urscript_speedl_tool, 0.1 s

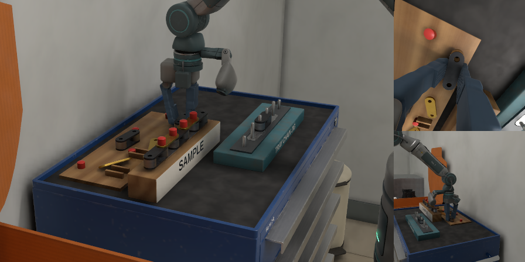R -19 536 1370, -1 100 0, 96 1 -27, 21. Base. Camera 558, 0 38 93, 100 -1 0

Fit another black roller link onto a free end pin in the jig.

speedl(in_tool([-0.003, 0.002, -0.045, 0.00, 0.00, 0.00]), a=5)
rq_move(255)
set_base([0.000, 0.000, 0.00])
